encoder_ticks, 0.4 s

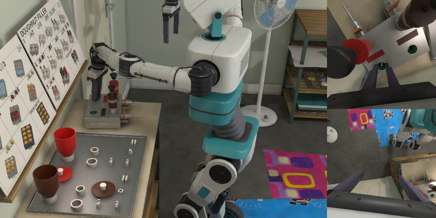R joints -13 130 25 109 -51 84 -150, 382 -336 297, 0 0 -100, 0 100 0, 128. L joints 89 -4 -101 36 93 -76 43, 634 23 74, 14 0 -99, -2 100 0, 28. Torso joints 354. Base. Camera -351 1618 1128, 31 -79 -52, -93 -37 1
1898,3528,2328,3286,1469,3004,343,128,3057,2001,897,2463,3104,1180,2532,28,354,0,0,2048

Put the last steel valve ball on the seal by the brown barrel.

1897,3527,2326,3288,1467,3001,344,128,3152,2036,920,2565,3144,1101,2612,32,356,0,0,2048
